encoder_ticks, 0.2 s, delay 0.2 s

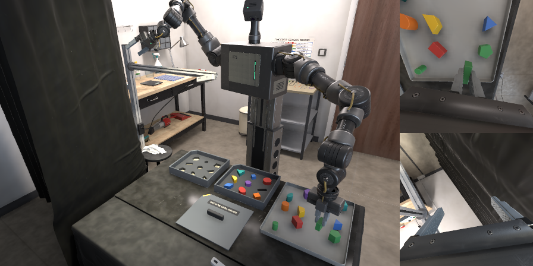R joints 161 32 -147 121 -81 -12 -130, 527 -471 658, 60 -62 -50, 80 44 41, 110. L joints 65 67 -96 66 -60 2 93, 429 638 106, 0 0 -100, -5 100 0, 15. Torso joints 859. Base. Camera 1201 874 815, -58 -69 -43, -75 66 -4
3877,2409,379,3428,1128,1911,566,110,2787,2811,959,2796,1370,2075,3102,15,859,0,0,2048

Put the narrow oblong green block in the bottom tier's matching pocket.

3877,2410,379,3428,1128,1911,565,110,2765,2842,981,3098,1354,1934,3152,0,859,0,0,2048
